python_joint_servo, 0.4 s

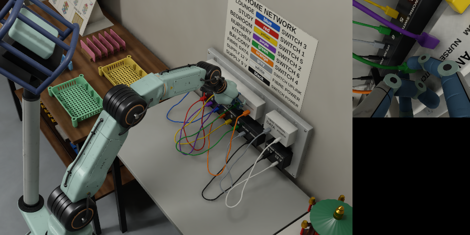R joints -8 19 75 -14 39 15, 677 54 232, 58 -5 -81, 81 1 58, 21, tips 0 28 102, 12 -5 141, -13 -6 141. Torso joints 114. Base. Camera -269 -919 1465, 40 59 -70, 83 -56 1
arm.servo_j([-0.132, 0.338, 1.313, -0.239, 0.679, 0.266])
arm.gripper.move(0.021)
arm.move_thumb(0.000, 0.028, 0.102)
arm.move_index(0.012, -0.005, 0.141)
arm.move_middle(-0.013, -0.006, 0.141)
torso.move(0.114)
base.move(0.000, 0.000, 0.000)

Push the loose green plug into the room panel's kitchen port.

arm.servo_j([-0.135, 0.309, 1.371, -0.261, 0.644, 0.287])
arm.gripper.move(0.019)
arm.move_index(-0.012, -0.001, 0.130)
arm.move_middle(0.011, -0.003, 0.130)
